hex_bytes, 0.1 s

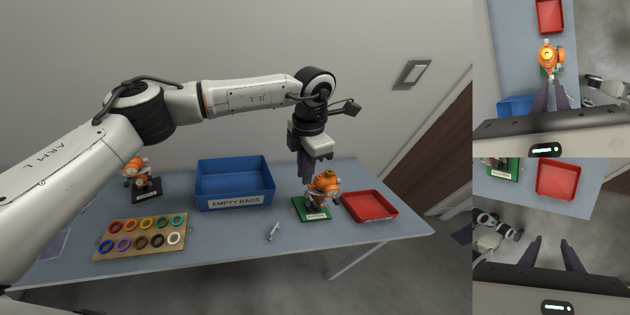R 518 352 154, 0 100 0, 98 0 18, 51. L 200 340 317, 23 97 3, 16 -1 -99, 17. Base. Head 13 40. Camera 529, 0 64 77, 100 0 0

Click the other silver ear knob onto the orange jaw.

8008008008008008009A58127FE80B7F37FD80FF13800800800800800
